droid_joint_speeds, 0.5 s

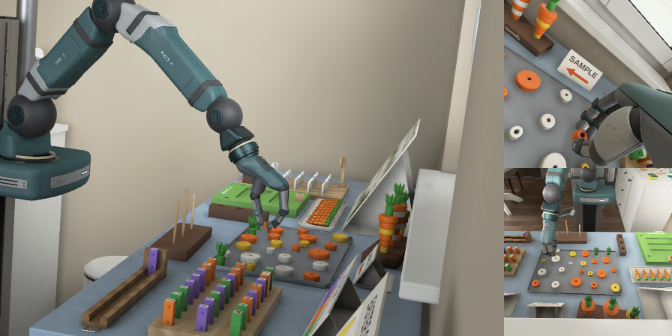R joints 14 34 95 14 0, 681 -137 95, 1 0 -100, 97 -24 1, 9, tips 15 34 123, 24 59 125, 6 57 124. Torso joints 487. Base. Camera 1016 -1806 515, -22 96 -18, 97 24 10

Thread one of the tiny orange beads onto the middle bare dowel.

[0.03, -0.64, 0.71, -0.07, -0.01, 1.00, 0.000, 0.000, 0.000, 0.000, 0.000, 0.000, 0.000, 0.000, 0.000, 0.000, 0.000, 0.000, 0.000]
